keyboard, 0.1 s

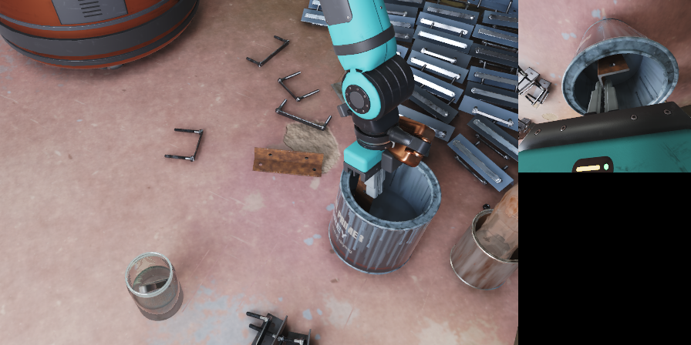R 208 696 476, 15 97 -17, 75 0 66, 3. Camera 872, 0 80 59, 100 0 0

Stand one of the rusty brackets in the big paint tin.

> f5
